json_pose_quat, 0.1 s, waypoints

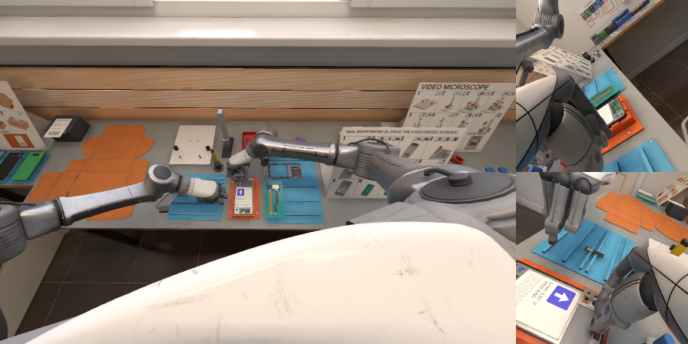R 496 -59 30, -25 9 -96, 31 95 1, 0, tips 19 44 121, 20 57 122, 7 48 69, -11 46 61. L 408 34 59, -9 -29 -95, 30 90 -30, 0, tips 23 -48 87, 19 -51 134, 6 -47 80, -11 -44 71. Base. Head -18 60. Camera 119 -21 744, 47 -16 -87, -31 -95 0
{"right": {"position": [0.496, -0.059, 0.030], "rotation": [0.133, -0.155, -0.979, -0.026], "gripper": 0.000, "thumb": [0.019, 0.044, 0.121], "index": [0.020, 0.057, 0.122], "middle": [0.007, 0.048, 0.069], "ring": [-0.011, 0.046, 0.061]}, "left": {"position": [0.408, 0.034, 0.059], "rotation": [0.023, -0.158, -0.976, 0.150], "gripper": 0.000, "thumb": [0.023, -0.048, 0.087], "index": [0.019, -0.051, 0.134], "middle": [0.006, -0.047, 0.080], "ring": [-0.011, -0.044, 0.071]}, "base": [0.000, 0.000, 0.000], "head": [-0.315, 1.046]}

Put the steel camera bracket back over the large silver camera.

{"right": {"thumb": [0.018, 0.037, 0.122], "index": [0.019, 0.064, 0.124], "middle": [0.007, 0.047, 0.075], "ring": [-0.011, 0.045, 0.068]}, "left": {"position": [0.408, 0.034, 0.060], "rotation": [0.024, -0.158, -0.975, 0.152]}, "head": [-0.313, 1.046]}
